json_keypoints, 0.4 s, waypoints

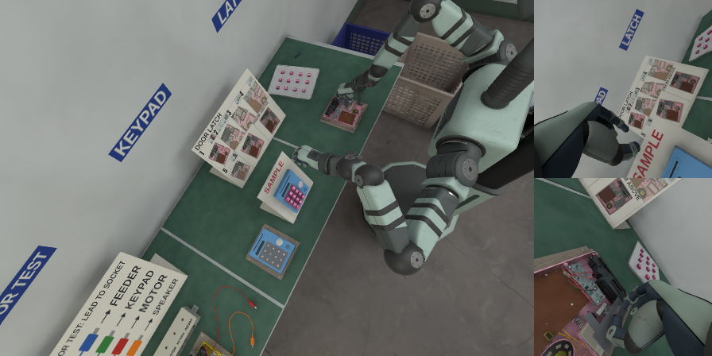R 510 -107 28, -1 -4 -100, 100 1 -1, 6, tips 15 25 90, 15 51 91, 6 37 54, -8 35 49. L 492 353 284, 49 15 -86, -86 20 -46, 11, tips 13 -23 104, 12 -56 105, 5 -36 62, -8 -34 55. Base. Camera 268 663 1093, 33 -24 -91, -86 -48 -19
{"right": {"points": [511.4, -102.1, 148.0, 496.6, -107.5, 28.4, 522.9, -107.4, 28.0], "thumb": [14.7, 25.0, 90.2], "index": [15.0, 50.6, 91.4], "middle": [5.8, 37.1, 54.4], "ring": [-8.3, 35.0, 48.7]}, "left": {"points": [432.3, 334.7, 386.7, 478.4, 355.9, 276.9, 504.9, 349.7, 291.1], "thumb": [12.8, -22.9, 104.2], "index": [12.5, -56.1, 105.1], "middle": [5.2, -36.3, 61.8], "ring": [-8.1, -33.6, 55.1]}, "base": [0.0, 0.0, 0.000]}

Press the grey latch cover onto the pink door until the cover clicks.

{"right": {"points": [510.2, -98.7, 145.4, 499.4, -104.6, 25.6, 519.4, -104.5, 25.5], "thumb": [15.2, 28.4, 89.2], "index": [15.4, 45.7, 89.6], "middle": [5.7, 37.1, 55.1], "ring": [-8.3, 34.6, 49.3]}, "left": {"points": [432.9, 334.4, 386.1, 479.5, 355.6, 276.5, 505.0, 349.6, 290.2], "thumb": [12.9, -22.7, 104.2], "index": [13.2, -55.8, 105.0], "middle": [5.1, -36.2, 61.7], "ring": [-8.1, -33.6, 55.2]}, "base": [-0.5, -0.2, -0.001]}
